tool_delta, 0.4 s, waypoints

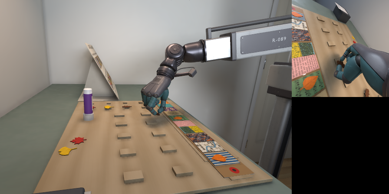R 46 207 546, 0 100 -1, -63 -1 -78, 1, tips 18 32 105, 18 62 105, 7 33 73, -8 29 66, -17 31 59. Base. Camera 1100, 1 26 97, 100 -5 0

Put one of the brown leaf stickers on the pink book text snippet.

R544471500501501449499t500503498i501495497m500500500r500500499l501500501 B500500500
